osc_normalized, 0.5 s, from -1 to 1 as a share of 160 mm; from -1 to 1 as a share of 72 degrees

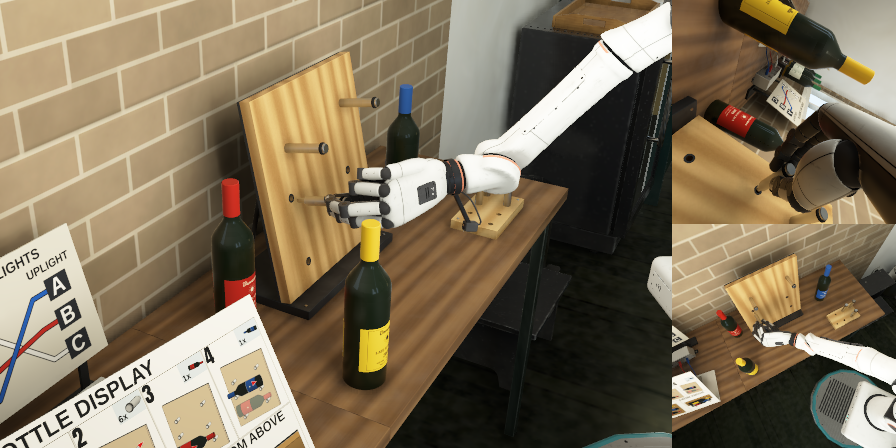R 796 -108 221, 86 -47 -19, 48 87 1, 6, tips 21 52 176, 33 77 177, 8 82 177, -15 61 79, -31 59 72. Base. Camera 930 1244 897, -8 -88 -47, -100 8 2

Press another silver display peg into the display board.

[0.068, -0.018, 0.004, -0.003, -0.006, -0.006, 1.00, 0.000, 0.025, -0.012, 0.000, -0.012, -0.003, 0.001, -0.010, -0.011, 0.000, 0.000, 0.000, 0.000, 0.000, 0.000, 0.000, 0.000, 0.000]
